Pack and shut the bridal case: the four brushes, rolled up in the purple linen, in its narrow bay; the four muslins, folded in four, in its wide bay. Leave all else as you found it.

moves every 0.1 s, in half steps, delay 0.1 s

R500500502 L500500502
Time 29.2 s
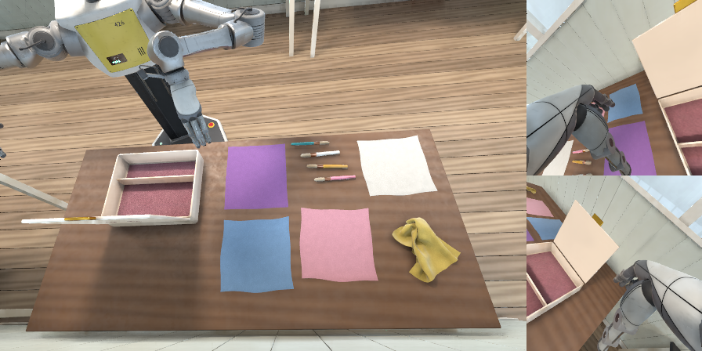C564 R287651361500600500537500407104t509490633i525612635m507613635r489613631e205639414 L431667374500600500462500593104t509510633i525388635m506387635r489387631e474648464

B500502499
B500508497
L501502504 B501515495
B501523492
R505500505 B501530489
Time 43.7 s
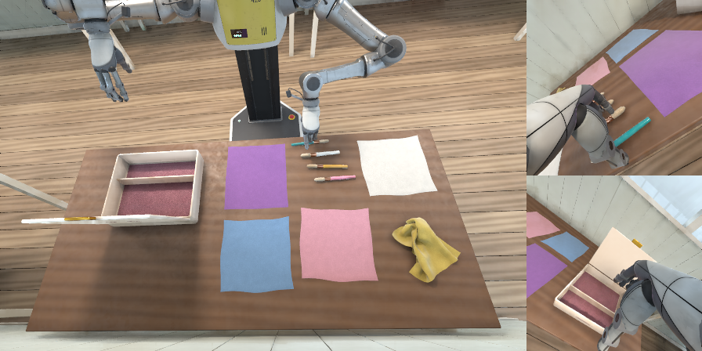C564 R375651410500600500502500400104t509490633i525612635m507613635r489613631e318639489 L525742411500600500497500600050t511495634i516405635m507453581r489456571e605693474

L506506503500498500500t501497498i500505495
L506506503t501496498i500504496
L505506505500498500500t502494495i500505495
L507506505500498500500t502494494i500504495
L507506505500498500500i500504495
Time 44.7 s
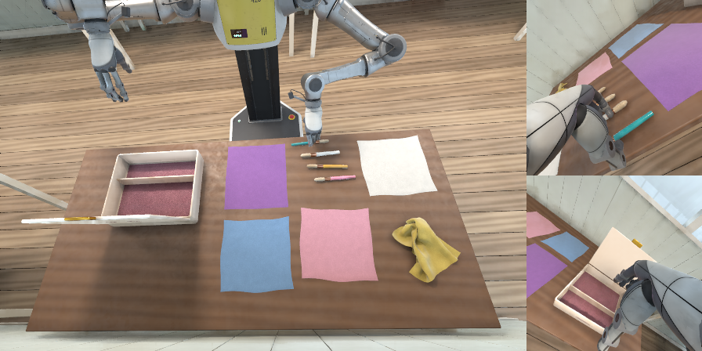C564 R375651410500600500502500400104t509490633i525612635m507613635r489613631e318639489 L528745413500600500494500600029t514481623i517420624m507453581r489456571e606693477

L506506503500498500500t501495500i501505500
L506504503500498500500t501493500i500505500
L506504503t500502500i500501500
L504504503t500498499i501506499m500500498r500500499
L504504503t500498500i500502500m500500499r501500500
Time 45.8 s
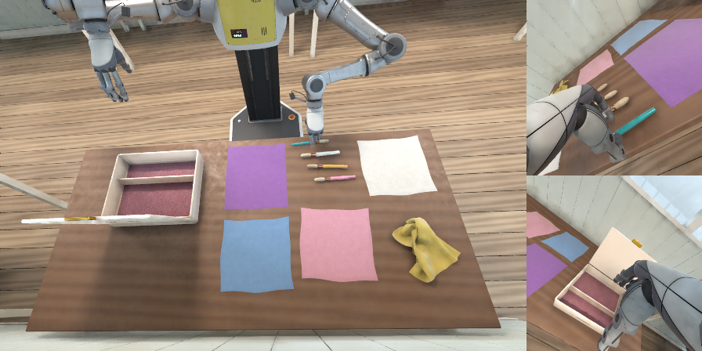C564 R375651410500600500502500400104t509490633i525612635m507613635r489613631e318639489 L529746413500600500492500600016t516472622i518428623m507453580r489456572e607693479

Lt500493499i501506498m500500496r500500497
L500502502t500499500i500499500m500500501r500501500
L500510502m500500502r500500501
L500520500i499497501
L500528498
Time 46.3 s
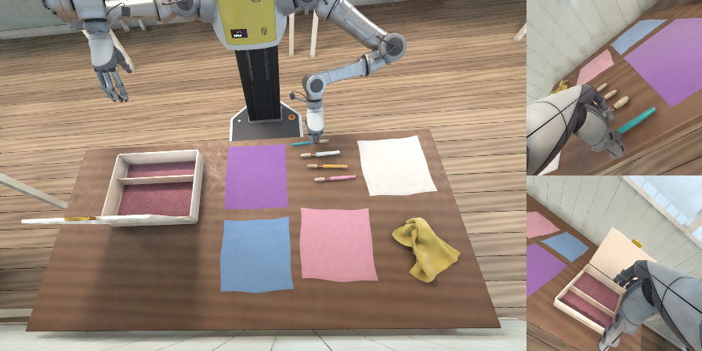C564 R375651410500600500502500400104t509490633i525612635m507613635r489613631e318639489 L529747413500600500492500600013t516469622i518428623m507453580r489457571e606695479

L500530500
L500526500498502502500
L500520500
Le498498498
hold
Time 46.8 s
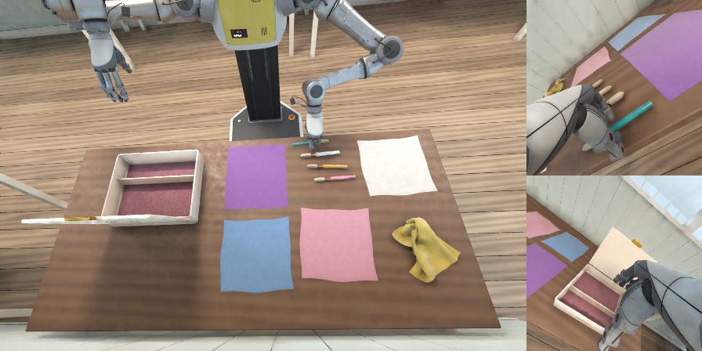C564 R375651410500600500502500400104t509490633i525612635m507613635r489613631e318639489 L529754413500600500493500600013t516470622i518428623m507453580r489456571e606697480

hold
hold
L500502502
hold
L500504502
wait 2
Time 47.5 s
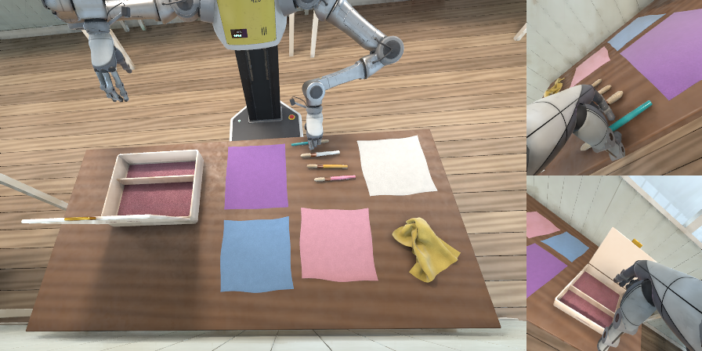C564 R375651410500600500502500400104t509490633i525612635m507613635r489613631e318639489 L529754412500600500493500600013t516470622i518428623m507453580r489456571e606697480

L502504502
hold
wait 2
Lt500496500i500504500
hold
Lt501496500i501504500
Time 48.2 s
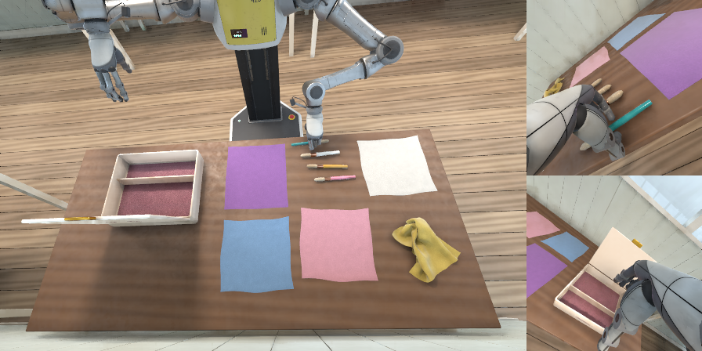C564 R375651410500600500502500400104t509490633i525612635m507613635r489613631e318639489 L529754412500600500493500600011t517468622i518430623m507453580r489456571e606697481

Lt501496500i501504500
Lt501496500i501504500
Lt501496500i500504500
Lt501496500i500504500
Lt501496500i500504500
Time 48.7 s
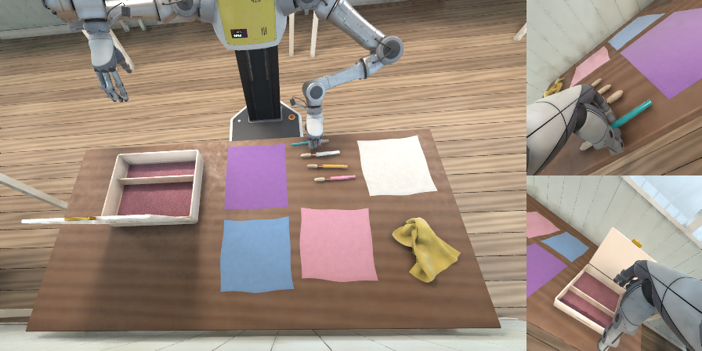C564 R375651410500600500502500400104t509490633i525612635m507613635r489613631e318639489 L529754412500600500493500600002t518462622i519435623m507453580r489456571e606697481

Lt500499499i500501499
L500504502t500496499i501504498m500500497r500500497
hold
Lt500496499m500500496r500500497
Lt500496499i500504499m500500497r500500497
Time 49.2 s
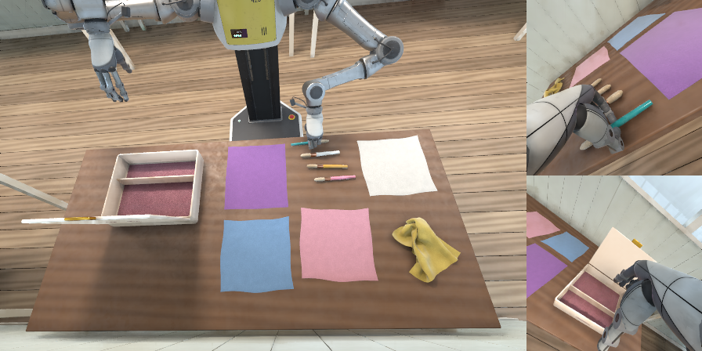C564 R375651410500600500502500400104t509490633i525612635m507613635r489613631e318639489 L529754412500600500493500600000t518461622i519436623m507453578r489456569e606697481

Lm500500497r500500497
Lt500496499m500500497r500500497
Lm500500497r500499497
L502504502
Lm500500497r500499498
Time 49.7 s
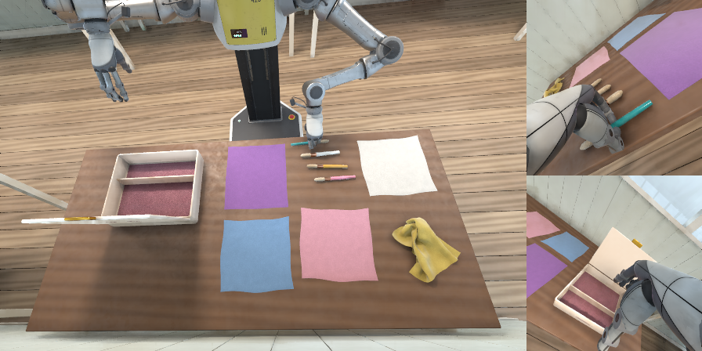C564 R375651410500600500502500400104t509490633i525612635m507613635r489613631e318639489 L529754412499600500493500600000t518461622i519436623m507453573r489456564e606697481

hold
Lm500499498r500499498
hold
hold
L500494502
L502488502
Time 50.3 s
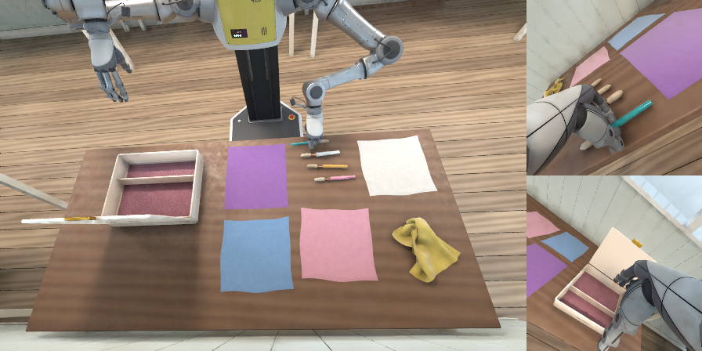C564 R375651410500600500502500400104t509490633i525612635m507613635r489613631e318639489 L529754413499600500493500600001t518461622i519436623m507452570r489454562e606697481

L502484500
L500482500
L498482502t500495498i501505498
L500482502
L498482500
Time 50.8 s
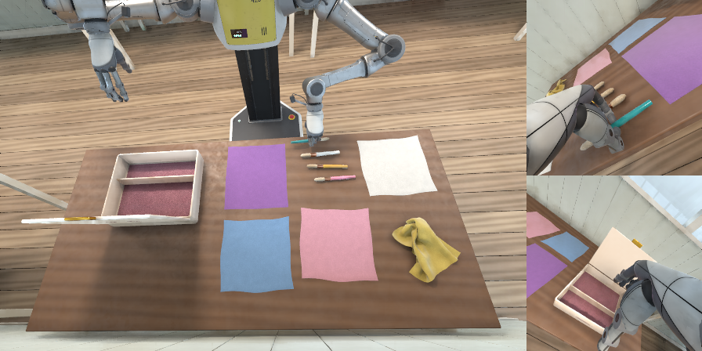C564 R375651410500600500502500400104t509490633i525612635m507613635r489613631e318639489 L529749413499600500493500600001t518461622i519436623m507452570r489454562e607695480

L492482499500500498500
L477480495
L461478491
L447484487
L439494486500502500500e455520447
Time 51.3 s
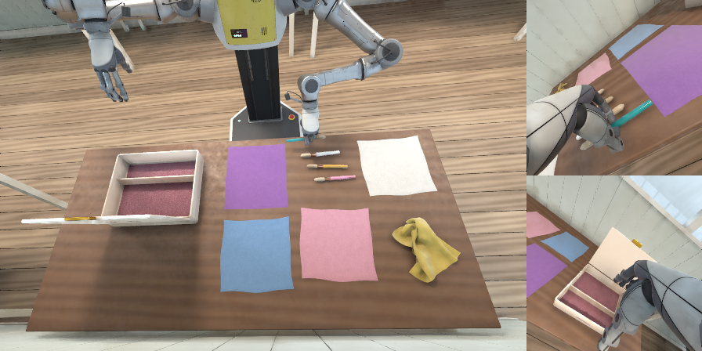C564 R375651410500600500502500400104t509490633i525612635m507613635r489613631e318639489 L521744410500600500493500600001t518461622i519436623m507452570r489454562e601697472

L437500487
L437500487500502500500
L437502485t500496499
L435502485500502500500
L435500485e444514456
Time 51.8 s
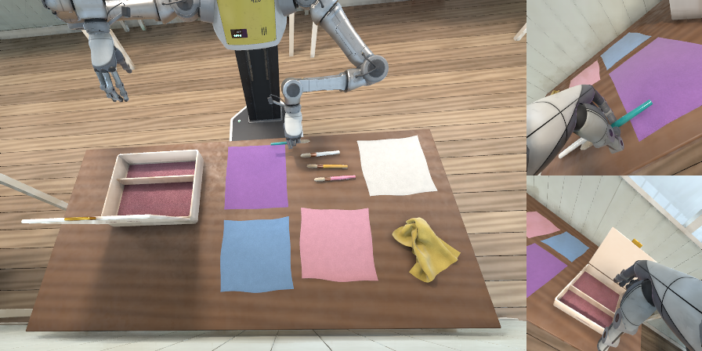C564 R375651410500600500502500400104t509490633i525612635m507613635r489613631e318639489 L503744406500600500494500600001t518461622i519436623m507452570r489454562e586704459

L437500485t500495498e445510458
L437500487500502500500t500495498e445512462
L437500487t500495498e442512466
L437502485498502500500t500496499e442510468
L437502485t500496499e444508470
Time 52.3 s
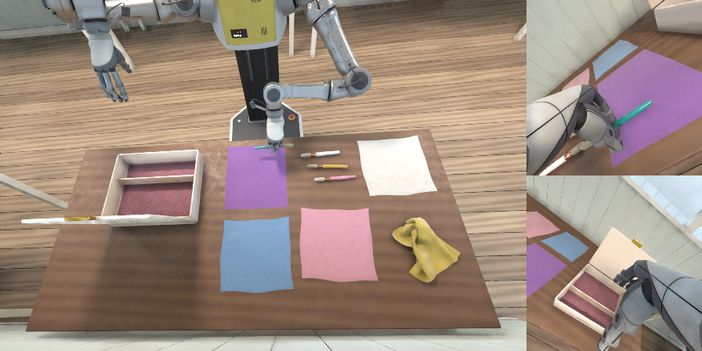C564 R375651410500600500502500400104t509490633i525612635m507613635r489613631e318639489 L487744402501600501496499600000t518461622i519436623m507452570r489454562e573706450

L437500487500502502500t500496499e443506472
L437502487500502502500t500495499e443504476
L445512488t500495499
L457520492498502500500t500495498
L474522496t500496498
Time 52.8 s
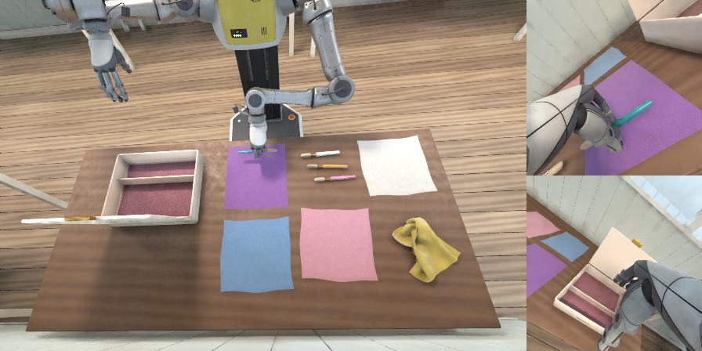C564 R375651410500600500502500400104t509490633i525612635m507613635r489613631e318639489 L470746398501600500497500600000t518461622i519436623m507452570r489454562e555709443

L492520499t500496498
L502512502500500502500t500496499
Lt500495499
L502502502t500495499
Lt500495498
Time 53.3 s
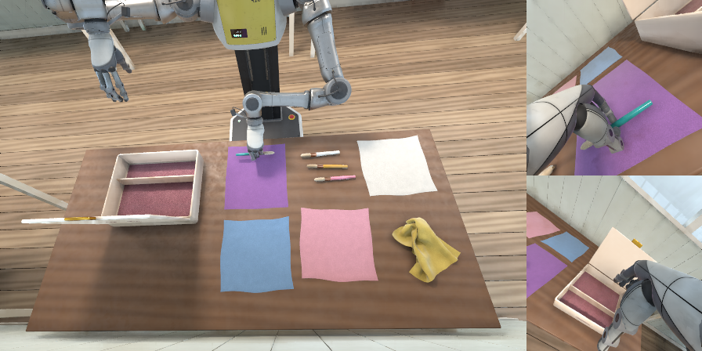C564 R375651410500600500502500400104t509490633i525612635m507613635r489613631e318639489 L469749398500600500497500600001t518461622i519436623m507452570r489454562e554710443

Lt500496498
Lt500496498
L502502502t499496499
L500508500t499495499
L500512498t499495499
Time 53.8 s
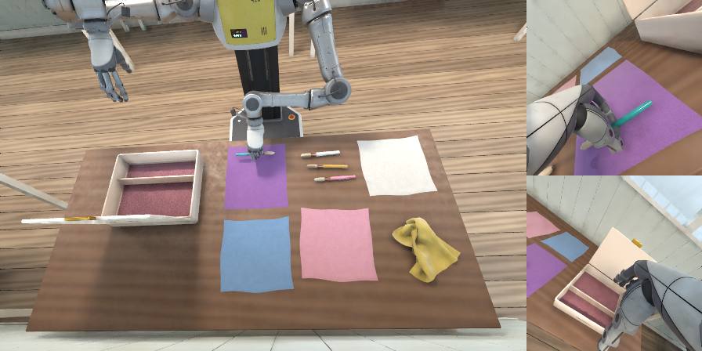C564 R375651410500600500502500400104t509490633i525612635m507613635r489613631e318639489 L469750397500600500497500600001t518461622i519437623m507452570r489454562e554710443

L502516498t499495498
L504518499t499495498
L502516500t499495498
L500508500t499498499i500503499
Lt500500501i500501500
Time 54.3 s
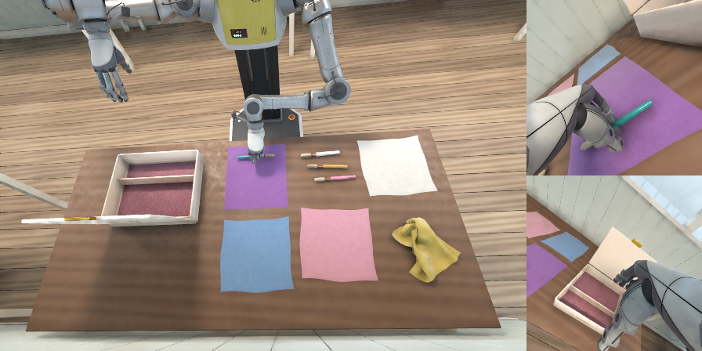C564 R375651410500600500502500400104t509490633i525612635m507613635r489613631e318639489 L469753397500600500497500600001t518461622i519436623m507452570r489454562e554711444

Lt500501500i500499500
L502502502
Lt500501499i500499499
Lt500501500i500499500
Lt499505500i499495500
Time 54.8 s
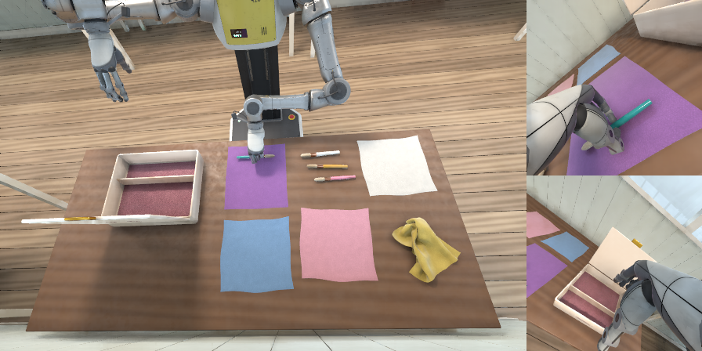C564 R375651410500600500502500400104t509490633i525612635m507613635r489613631e318639489 L469753397500600500497500600003t517463622i519435623m507452570r489454562e554712445

Lt499505500m500501505r500501505
Lm500500507r500501506
Li500499500m500500507r500501506
Lm500500505r500501505
hold
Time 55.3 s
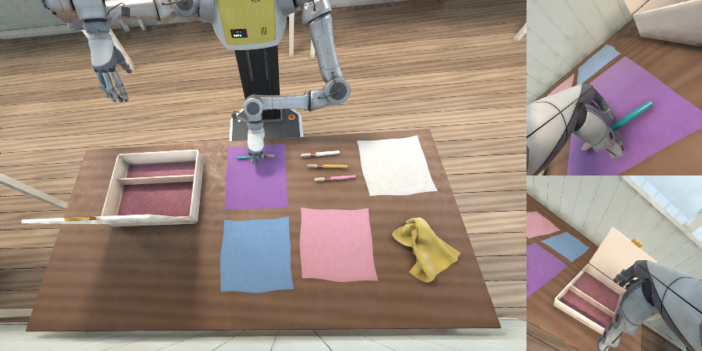C564 R375651410500600500502500400104t509490633i525612635m507613635r489613631e318639489 L469753397500600500497500600011t517468622i518430624m507453578r489456569e554712445

Lm500500502r500501503
hold
Lm500500501
L502496500
L502488500
L504476503t500502500i500499500e505488491
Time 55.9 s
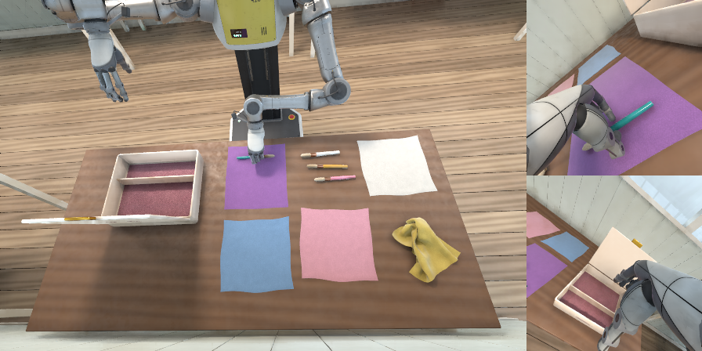C564 R375651410500600500502500400104t509490633i525612635m507613635r489613631e318639489 L469752397500600500497500600011t517468622i518430624m507453580r489457571e554711444

L508462503e508482487
L524460501500498502500i500498500e523482495
L552468501e546482506
L572480502e564484517
L582494503e573484526
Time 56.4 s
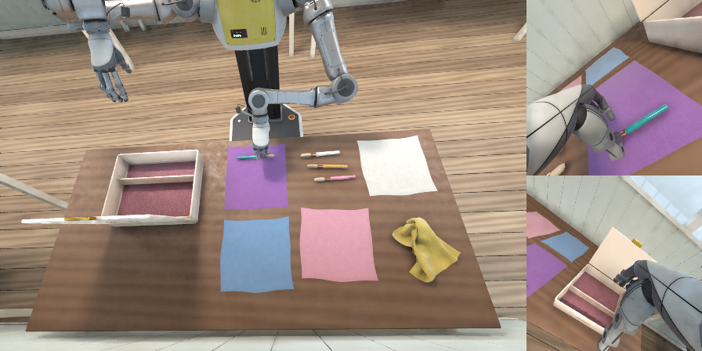C564 R375651410500600500502500400104t509490633i525612635m507613635r489613631e318639489 L477744397499600500497500600013t516470622i518428624m507453580r489457571e560707443

L586500504500498500500e576484535
L586502504e573484538
L586502504e573480540
L587502502e571476542
L587502502e569474544
